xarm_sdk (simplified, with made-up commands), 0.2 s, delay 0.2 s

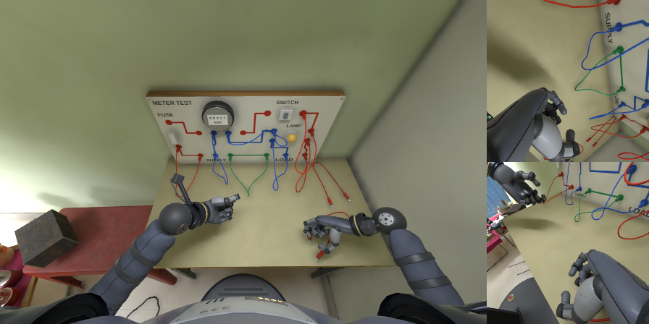R 282 -227 68, -50 47 -73, 80 56 -19, 16, tips 17 25 106, 17 69 107, 6 44 75, -10 40 66, -22 39 60. L 397 17 157, 40 -90 -17, -22 -27 94, 17, tips 17 -24 107, 17 -69 108, 7 -43 74, -10 -40 66, -22 -39 60. Base. Head 0 52. Camera 126 0 694, 62 0 -78, 0 -100 0
right.set_servo_cartesian([282.3, -227.1, 68.0, -165.7, -41.0, 115.6])
right.set_gripper_position(145)
right.move_thumb(16.7, 25.1, 106.0)
right.move_index(17.2, 69.3, 107.4)
right.move_middle(6.0, 43.7, 74.6)
right.move_ring(-9.8, 40.3, 66.1)
right.move_little(-21.6, 39.2, 60.0)
left.set_servo_cartesian([397.4, 16.6, 157.4, 100.2, -18.1, 20.9])
left.set_gripper_position(150)
left.move_thumb(16.8, -24.4, 106.9)
left.move_index(16.9, -69.3, 107.7)
left.move_middle(6.6, -43.2, 74.4)
left.move_ring(-10.1, -40.1, 66.3)
left.move_little(-21.6, -39.2, 59.7)
base.move(0.0, 0.0, 0.0)
head.move(0.0, 51.6)

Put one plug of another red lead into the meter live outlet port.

right.set_servo_cartesian([269.2, -256.3, 53.0, -176.0, -36.9, 126.2])
right.move_thumb(17.2, 24.8, 106.2)
right.move_middle(6.0, 43.7, 74.7)
right.move_ring(-9.8, 40.3, 66.0)
right.move_little(-21.4, 39.2, 60.1)
left.set_servo_cartesian([397.6, 16.7, 157.8, 100.2, -18.1, 21.0])
left.set_gripper_position(149)
left.move_index(17.2, -69.2, 108.2)
left.move_middle(6.6, -43.2, 74.5)
left.move_ring(-10.2, -39.8, 66.8)
left.move_little(-21.3, -39.2, 59.8)
